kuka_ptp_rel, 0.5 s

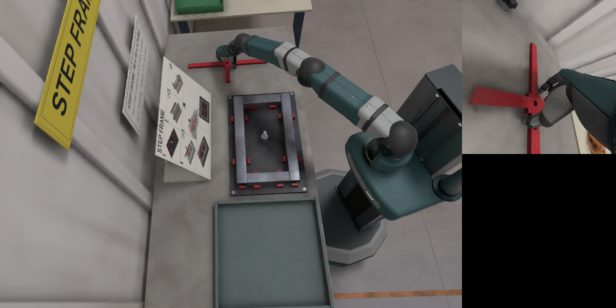R joints 67 80 33 28 -20, 378 -733 866, -17 -14 -98, 63 -77 0, 40, tips 15 9 125, 15 84 125, 6 43 74. Torso joints 675. Base. Camera 627 276 2040, -8 -42 -90, -94 33 -7

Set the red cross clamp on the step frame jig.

PTP_REL {A1 0.02, A2 0.30, A3 -0.24, A4 -0.03, A5 -0.01}
GRIP(35.2)
SET_thumb({thumb_x -0.4, thumb_y 5.7, thumb_z -0.1})
SET_index({index_x -0.2, index_y -4.9, index_z 0.0})
